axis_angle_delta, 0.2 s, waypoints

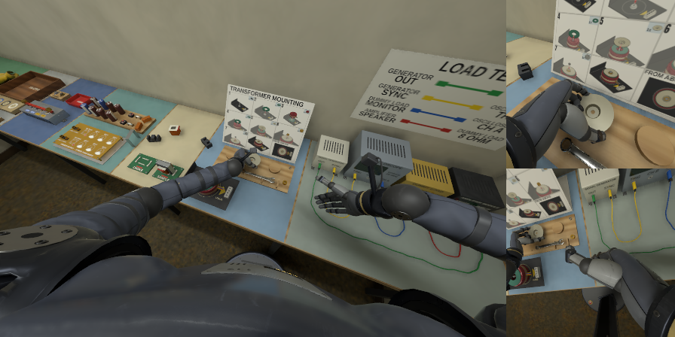R 342 -150 227, -14 80 -58, 60 -40 -70, 30, tips 86 61 87, 21 106 124, 4 107 125, -13 107 121, -29 103 103. L 613 104 29, 32 -48 -82, -83 -56 0, 56, tips 15 1 124, 15 -95 125, 6 -44 70, -10 -40 62, -21 -40 56. Base. Head 10 57. Camera 119 12 734, 53 9 -84, 17 -99 0

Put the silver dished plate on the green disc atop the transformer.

right position: 0.0 0.0 0.0; gripper: 3.0; thumb: 0.0 0.0 0.0; index: 0.0 -0.1 0.0; middle: 0.0 0.0 0.0; ring: 0.0 0.0 0.0; little: 0.1 0.1 -0.1
left position: 0.0 0.0 2.1; gripper: 4.1; thumb: 0.1 -1.3 0.1; index: 0.1 1.4 0.1; middle: 0.0 0.0 -0.3; ring: 0.0 0.0 -0.3; little: 0.0 0.0 -0.2
base: 0.0 0.0 0.0
head: 0.0 -0.1
